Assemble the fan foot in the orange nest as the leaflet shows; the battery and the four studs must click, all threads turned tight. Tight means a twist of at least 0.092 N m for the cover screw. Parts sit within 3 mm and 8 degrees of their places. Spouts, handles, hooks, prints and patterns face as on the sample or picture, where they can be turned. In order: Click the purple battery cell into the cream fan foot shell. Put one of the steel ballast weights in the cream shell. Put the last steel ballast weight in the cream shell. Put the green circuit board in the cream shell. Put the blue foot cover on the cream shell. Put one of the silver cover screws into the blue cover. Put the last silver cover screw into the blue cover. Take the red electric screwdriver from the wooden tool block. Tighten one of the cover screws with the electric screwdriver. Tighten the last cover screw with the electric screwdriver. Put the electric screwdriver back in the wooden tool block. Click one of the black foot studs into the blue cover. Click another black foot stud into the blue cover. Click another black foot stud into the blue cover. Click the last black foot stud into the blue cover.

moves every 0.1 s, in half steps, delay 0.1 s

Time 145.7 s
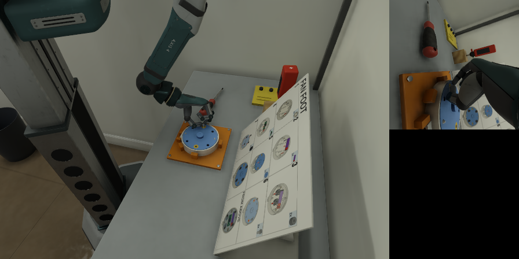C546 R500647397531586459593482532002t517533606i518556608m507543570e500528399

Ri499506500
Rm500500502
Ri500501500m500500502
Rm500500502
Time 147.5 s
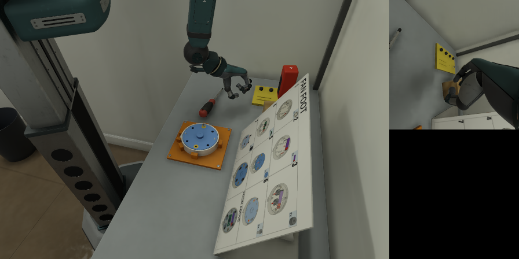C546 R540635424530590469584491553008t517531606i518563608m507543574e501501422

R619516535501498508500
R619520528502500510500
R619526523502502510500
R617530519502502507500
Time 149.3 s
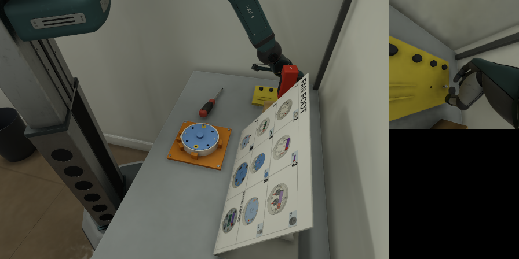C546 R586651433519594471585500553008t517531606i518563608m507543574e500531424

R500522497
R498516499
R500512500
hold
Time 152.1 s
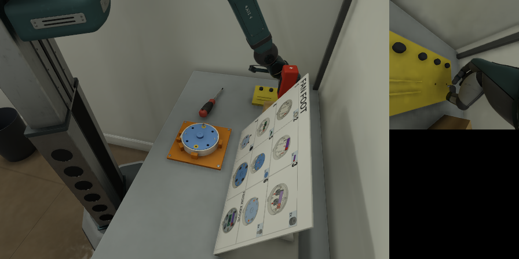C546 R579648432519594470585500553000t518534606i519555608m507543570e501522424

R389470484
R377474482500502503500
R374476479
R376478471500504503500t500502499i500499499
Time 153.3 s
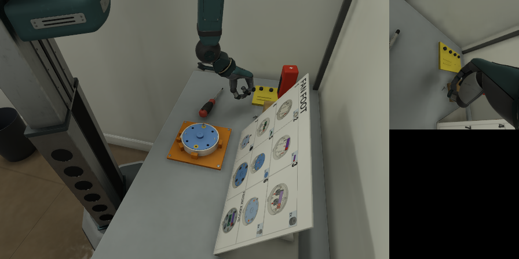C546 R537640422518594470587499550000t518540606i519552608m506543574e501501420

Rm500500497
Ri500498499
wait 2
R507512495494492495500t500501499i500499499
R516528490485484487500t500497500i499504500m500500501
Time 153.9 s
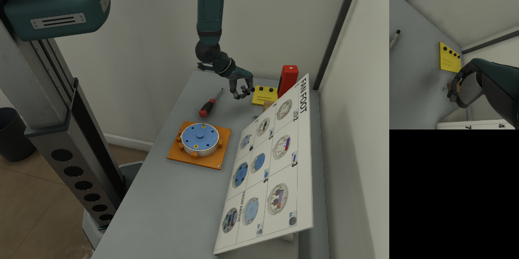C546 R537640422518594470587500550000t518539606i519551608m506543571e501501420

R527544480475476480500t500492501i499511500m500500502
R535554477468470476500t500489501i498514500
R533554478469474477500t500491501m500500502
R528544484476482482500
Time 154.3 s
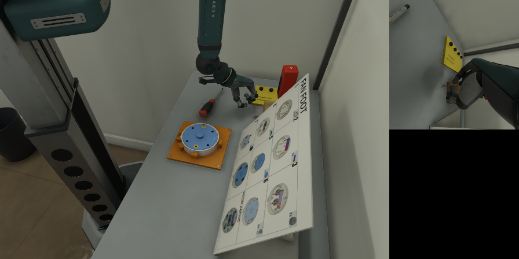C546 R543649418537583458576499565007t517531607i518563608m506543573e502517419

R525532489486490491500t500498499
R524524493
R515514497498500499500
hold
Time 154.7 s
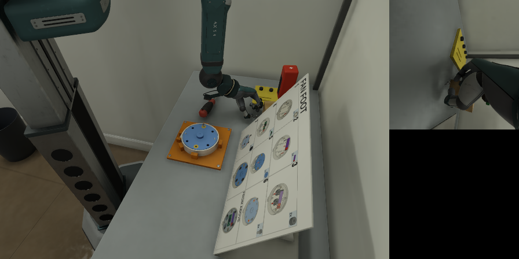C546 R549655416544577453572500569011t518528606i517566608m506543574e502524418

hold
hold
hold
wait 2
R497506500
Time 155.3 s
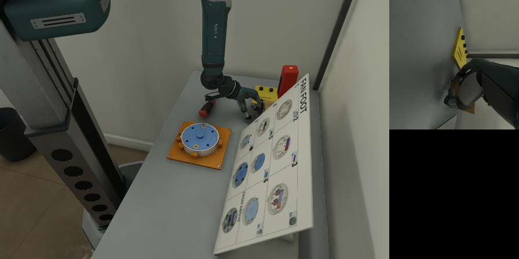C546 R549655416544577453572500569011t518528606i517566608m506543574e502524418

R497514500
R499516502
R500514500
R499508502
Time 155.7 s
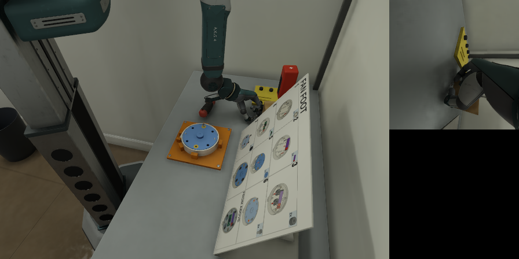C546 R549658416544577454572500569011t518528606i517566608m506543574e501526418

hold
Rt500505500i500495500
R500502500
R500502500500500500500
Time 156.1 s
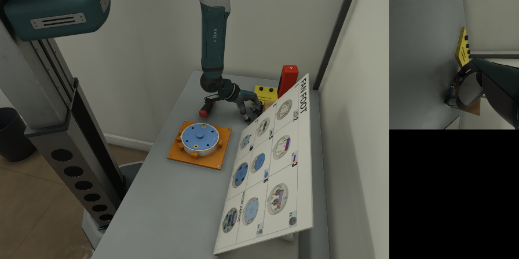C546 R549658416545577454572500569007t517531606i518564608m506543574e501527418

Ri500495500
Rt500501500i501495500
Rt500501500i501495500
Rt500498500i500499499
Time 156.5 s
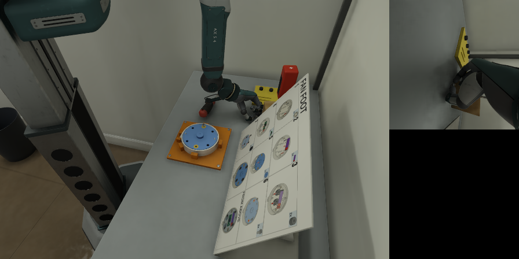C546 R549658416545577454572500569004t517533606i518561608m506543574e501527418

Rt500500499i500498498m500501498
Rm500500497
Rt501503499i501496499m500500497
Rm500500497
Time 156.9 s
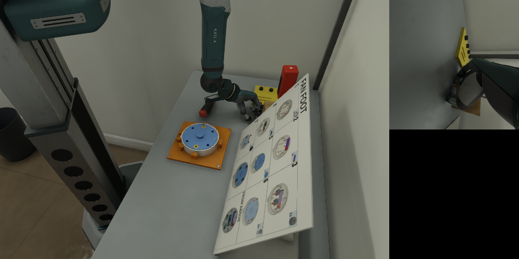C546 R549658416545577454572500569004t517533605i518559607m506543571e501527418

Rm500500497
Rm500500497
Rt500501500
Ri500498500m500501498
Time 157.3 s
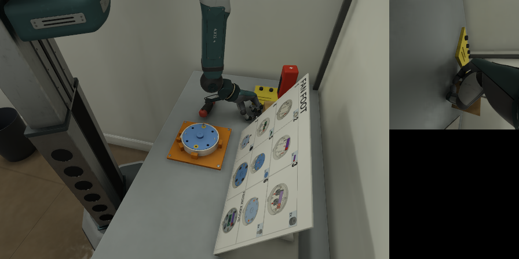C546 R549658416545577454572500569000t518535605i519557606m506543567e501527418

Rt500501500
Rt500501500
Ri500498500
Rt500501500
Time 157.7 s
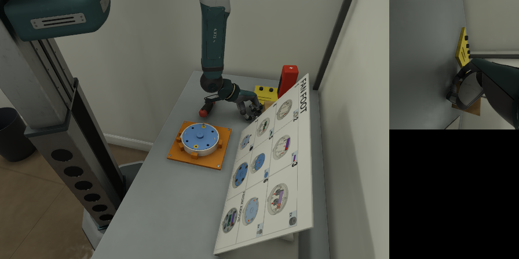C546 R549658416545577454572500569000t518536605i519556606m506544566e501527418

Rt500501500
Rt500502500
hold
hold
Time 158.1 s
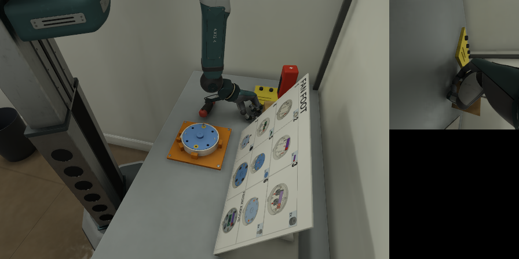C546 R549658416545577454572500569000t518537605i519555607m506544566e501527418

Ri500498500
hold
hold
Rt500501500
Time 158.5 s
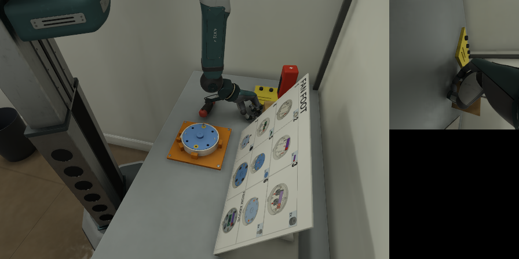C546 R549658416545577454572500569000t518538605i519554607m506544566e501527418

hold
R497500500503502503500
R490500502508506506500t500501500i500498500
R489500504515514513500
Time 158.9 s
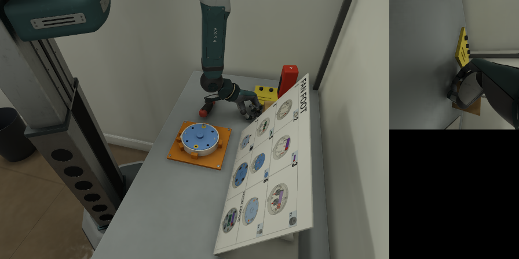C546 R548658416543578454573500568000t518538605i519554607m506544566e501527418

R488500505523520519500t500501500
R486500504528528520500
R485500506530532520500m500500501
R485500506532534518500
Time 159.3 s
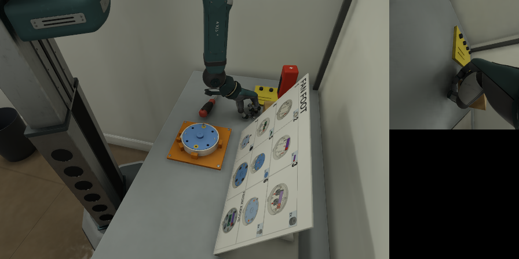C546 R544659418523591465585499553000t518539605i519553607m506544566e502522418

R485502506531536515500
R485502506531538513500i500499500m500500501
R486502504530536511500
R492500504518524507500
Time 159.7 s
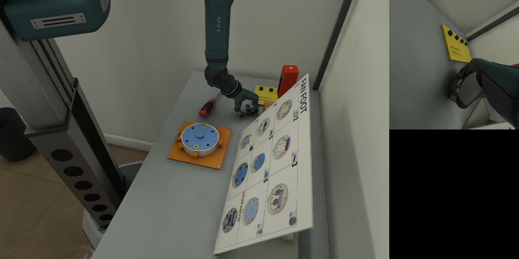C546 R541659419507598482596499529000t518539605i519553607m506544567e502519417

Rt500501500
Rt500502499i500498499
R500500500500500500500
R500490500498496499500t500500499i500501500m500500501
R501480498494492498500t500496501i499505501m500500502
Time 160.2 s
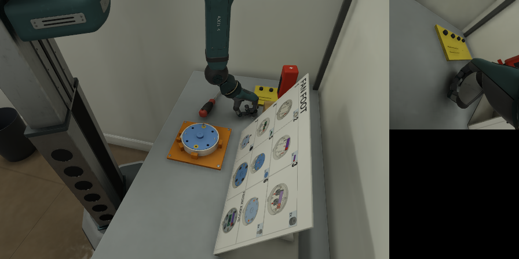C546 R540659420505599485597499525000t518540605i519552607m506544567e502519417

R504478498484478494500t500492503i499509501m500501504
R505486497472466490500t500493501i499508500
R509494492464458484500m500500502
R513498487461458478500i500502500m500500502
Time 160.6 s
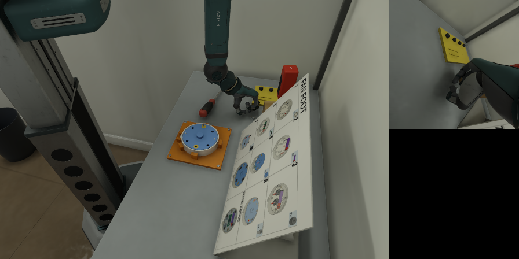C546 R541655419514595472591499542005t518533607i518561607m506545571e502517417

R517500483462462477500
R519500480465468476500m500500502
R517502483470476480500
R513502487479484485500m500499501
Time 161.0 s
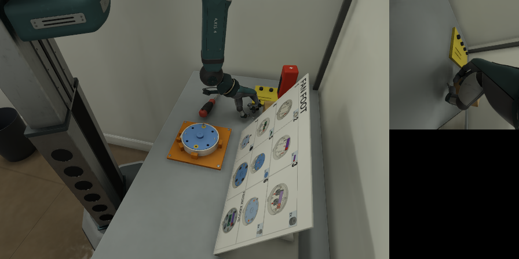C546 R545655415535583457578499562006t518532606i518562608m506545573e502521417

R505502494489492491500m500499501
hold
hold
R500500500500500500500
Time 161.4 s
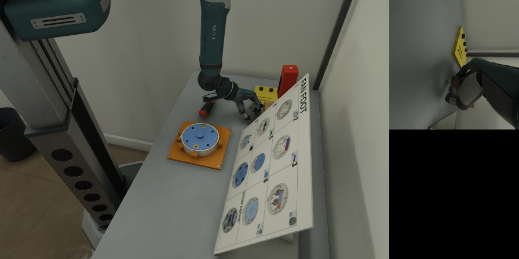C546 R547655413545576452573500568005t518532606i518562608m506543574e502524416

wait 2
R501508498
R503516500
R500518500
R500514500
R500508500
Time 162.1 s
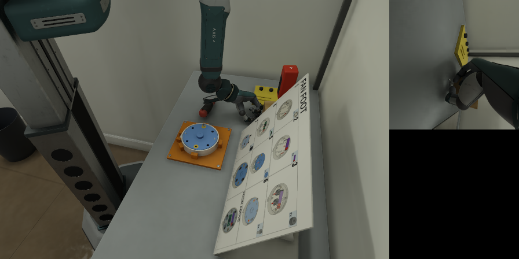C546 R547658413545576452573500568005t518532606i518562608m506543574e501527416

hold
hold
Rt500505500i500495500
hold
hold
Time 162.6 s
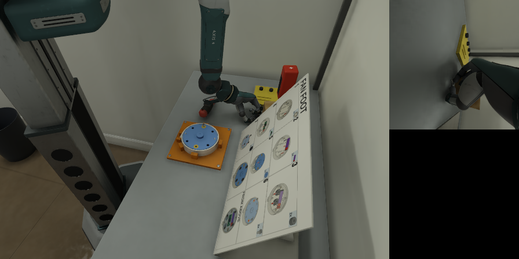C546 R548658413545576452573500568003t517534606i518560608m506543574e501528416

Ri500495500
Ri501495500
Rt500497500i500499500
Rt500499499i500499499m500500498
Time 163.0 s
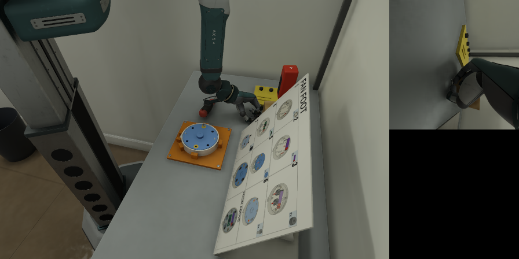C546 R548658414545576453573500568000t517536606i519556608m506543574e501527416

Rm500500497
Rt501503499i501497499m500500497
Rm500500497
Rm500500497
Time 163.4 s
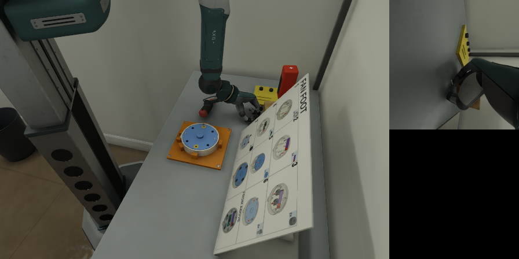C546 R548658413545576452573500568000t518536605i519556607m507543571e501527416

Rt500502500m500500497
Rm500500497
hold
Ri500497499
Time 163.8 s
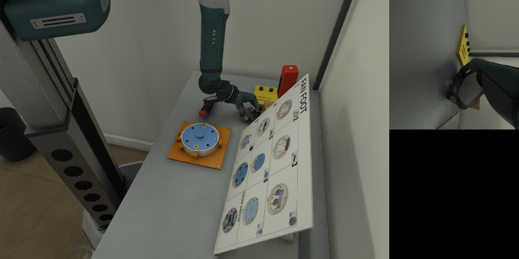C546 R548658413545576453573500568000t518537606i519556608m507544568e501527416

hold
hold
R497498500500500503500
R497492500503504505500
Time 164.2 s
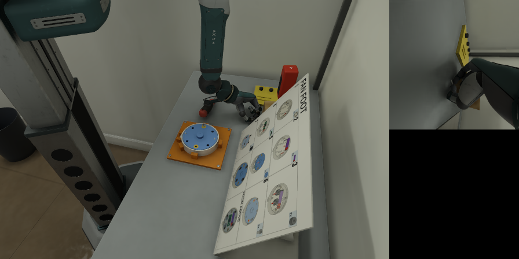C546 R547658413545576453573500568000t517536606i519555607m507544567e501527416

R493492502512510510500i500498499
R490492502521518515500
R486494504528526520500m500500501
R485496506532530521500
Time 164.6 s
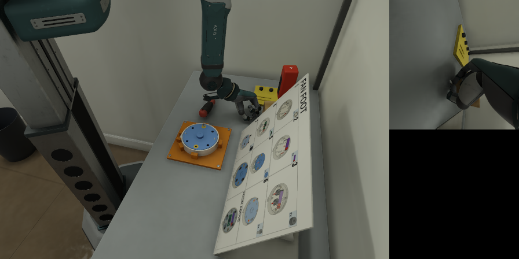C546 R545657414534584457579500561000t517536606i519555608m507544567e502522416

R485498506532534518500
R485498506533536517500
R486500504531538515500
R486500504533540514500
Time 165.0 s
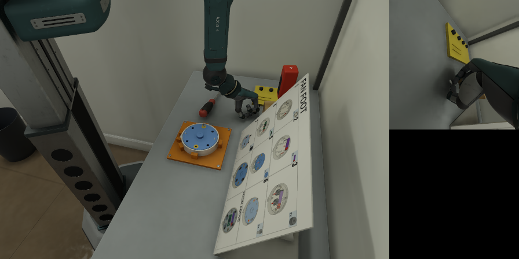C546 R542657416516594470590499543000t517536606i519555608m507543568e502518416

R486500504531540510500
R486500504531542507500
R483502504530542504500
R483502504530542501500
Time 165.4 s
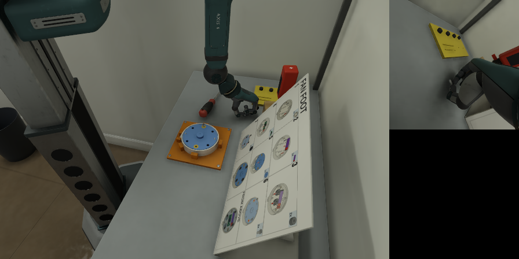C546 R538657418501600493599500512000t517536606i519555608m507543568e502517414

R482502506528540500500
R482504506527536499500
R483506504523530498500
R486506504517520498500
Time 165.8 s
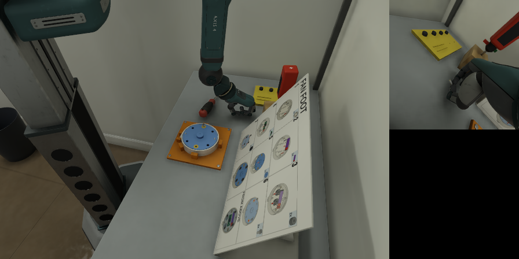C546 R535658419501599510599500487000t517536606i519555608m507543568e502518414

R492508504510512498500
R496510502t500501499i500499499
Ri500499500
R500502500500500500500t500499500i500501500
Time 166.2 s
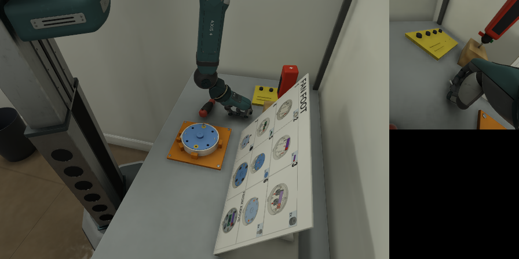C546 R533659420504598518597500477000t517536606i519555608m507543568e502520414

Rt500496501i499503500
Rt500495502i499505500
Rt500496501
hold
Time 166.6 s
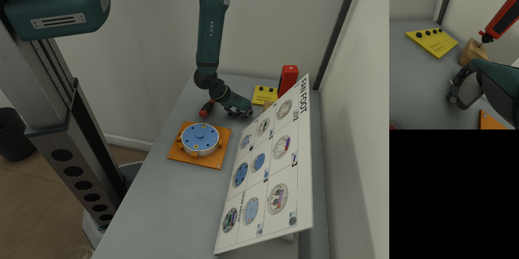C546 R533660420504598518597500477002t517534606i518559608m507544568e502520414

Rt500497500
hold
hold
Rt500498500
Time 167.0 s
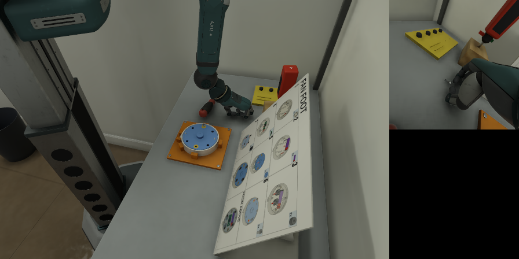C546 R533660420504598518597500477006t517531606i518560608m507544568e502520414

hold
hold
Rt500501500
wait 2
R500498503503502500500
R502496507506506499500
R502498510507506498500t500501500i500501500m500500501
R501500511508508496500m500500504
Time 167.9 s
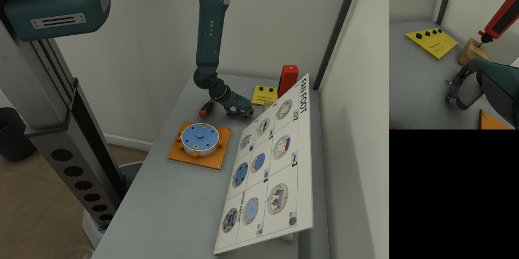C546 R533659421505598520597501475006t517531606i518560608m507544568e502520414

R501502508507506498500i500501500m500500505
R501502506504504498500m500500502
R500502503m500500502
Rm500500502
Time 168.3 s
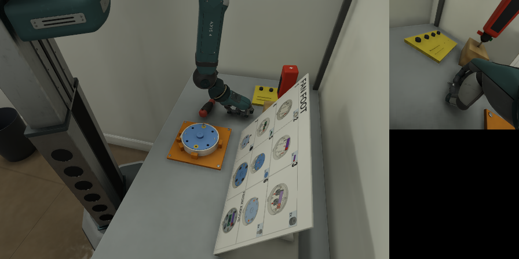C546 R533659423507597524596500471005t517532606i518561608m507543572e502521415

hold
Rt500504500i500495500
hold
hold
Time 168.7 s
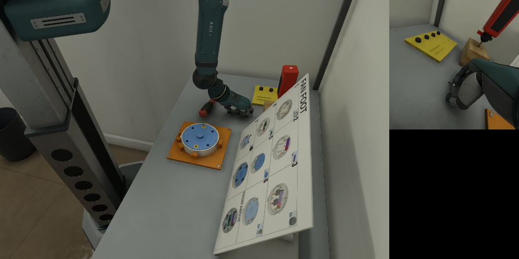C546 R533659423507597524596500471003t517534606i518559608m507543574e502521415

Rt500503500i500495500
Ri500495500
Rt500498500i500499499
Rm500500499
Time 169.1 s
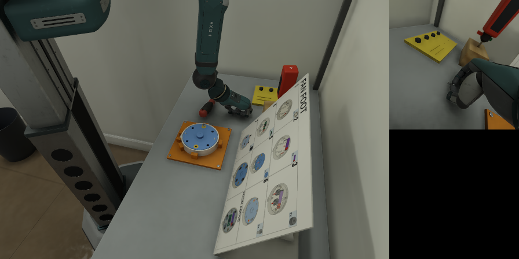C546 R533659423508597524596500471000t517536606i518555609m507543574e502521415

Rm500500498
Rt500502500i500498500
Rt500502500m500500498
hold
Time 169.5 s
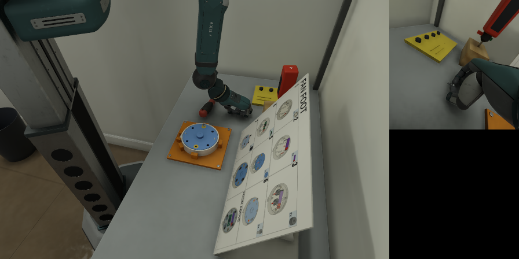C546 R533659423507597524596500471000t517535606i519555608m507543572e502521415

hold
hold
Rm500500499
Ri500499499
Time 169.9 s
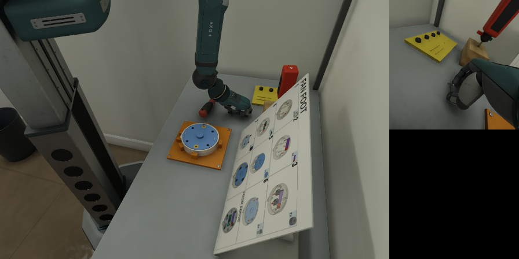C546 R533659423507597524596500471000t517535606i519555608m507543571e502521415

hold
hold
R500498500
R500496500
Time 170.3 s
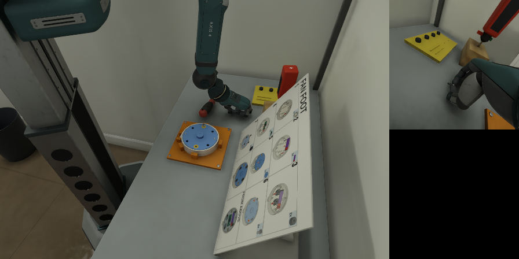C546 R533659423507597524596500471000t517535606i519555608m507543570e502521415

R502492501
R500486500
R498476496
R492466488496496499500
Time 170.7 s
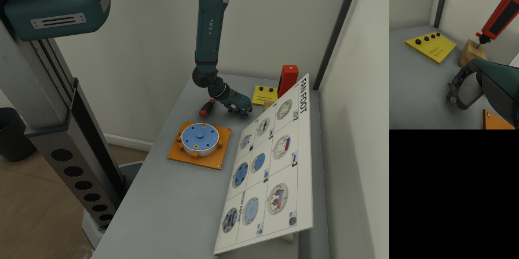C546 R533656423507597524596500471000t517535606i519555608m507543570e502518415

R474458468486490499500
R454456446477484499500
R436458427467478499500
R426464413462476499500
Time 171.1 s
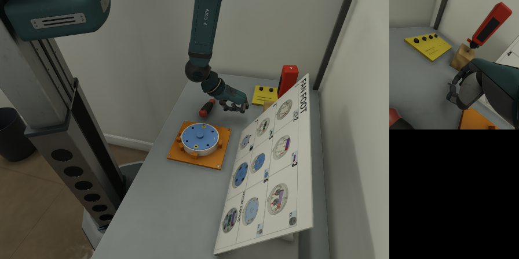C546 R525648412507599510598495481000t517535606i519555608m507543570e502510408

R422472410459476503500
R420478408458478504500
R421482407458480507500
R424488409460482508500
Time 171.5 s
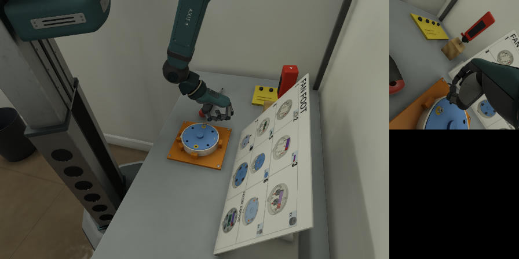C546 R509643393505598482600494499000t517535606i519555608m507543570e500507394

R436498421465486508500
R448510437471490507500
R468522460482494506500
R485528480
